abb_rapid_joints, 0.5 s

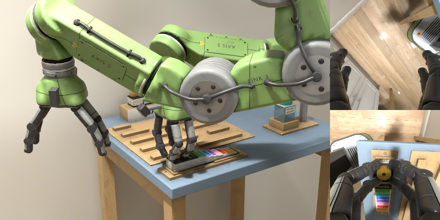R joints -44 -19 85 34 136 125 -164, 381 96 893, 0 0 -100, 97 -26 0, 13, tips 18 -14 147, 18 15 146, -18 14 146, -18 -15 147. L joints 26 -24 86 57 115 160 121, 442 351 987, 6 -6 -100, -83 -56 -2, 126, tips 18 74 147, 18 -74 147, -18 -74 147, -18 74 147. Torso joints 738. Base. Camera -285 881 1368, 62 -71 -34, -76 -65 -3
T_ROB_R: MoveAbsJ [-44.3,-19.3,84.9,34.2,136.4,124.6,-164.4], vmax, fine, tool0;
T_ROB_R: g_MoveTo 13.2;
T_ROB_R: Set_thumb [18.4,-14.4,146.6];
T_ROB_R: Set_index [18.4,14.8,146.3];
T_ROB_R: Set_middle [-18.4,14.3,146.4];
T_ROB_R: Set_ring [-18.4,-14.7,146.5];
T_ROB_L: MoveAbsJ [25.8,-23.6,85.6,56.8,114.6,159.8,120.5], vmax, fine, tool0;
T_ROB_L: g_MoveTo 126.1;
T_ROB_L: Set_thumb [18.4,74.0,146.6];
T_ROB_L: Set_index [18.4,-74.1,146.5];
T_ROB_L: Set_middle [-18.4,-74.1,146.5];
T_ROB_L: Set_ring [-18.4,74.1,146.5];
Set_torso [737.5];
Set_base [0.0,0.0,0.0];

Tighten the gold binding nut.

T_ROB_R: MoveAbsJ [-44.2,-18.6,83.5,35.6,135.7,125.8,-155.4], vmax, fine, tool0;
T_ROB_R: g_MoveTo 0.0;
T_ROB_R: Set_thumb [18.4,-5.9,146.7];
T_ROB_R: Set_index [18.4,8.6,146.4];
T_ROB_R: Set_middle [-18.4,6.8,146.5];
T_ROB_R: Set_ring [-18.4,-7.1,146.7];
